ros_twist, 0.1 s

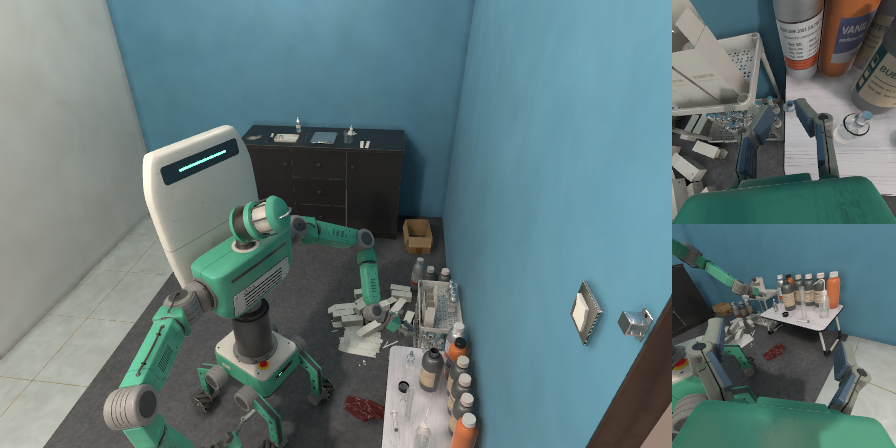R 371 -328 542, 41 91 -7, 82 -40 -40, 116. L 533 486 388, 72 45 -53, 54 -84 0, 28. Base. Camera 1026 -829 1843, -48 69 -53, 82 57 -1

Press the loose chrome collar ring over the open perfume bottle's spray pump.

right_twist: {linear: {x: 0.000, y: 0.000, z: 0.000}, angular: {x: 0.00, y: 0.00, z: 0.00}}
right_gripper: {position: 0.116}
left_twist: {linear: {x: 0.116, y: 0.072, z: -0.145}, angular: {x: 0.00, y: -0.04, z: 0.12}}
left_gripper: {position: 0.028}
cmd_vel: {linear: {x: 0.000, y: 0.000}, angular: {z: 0.00}}
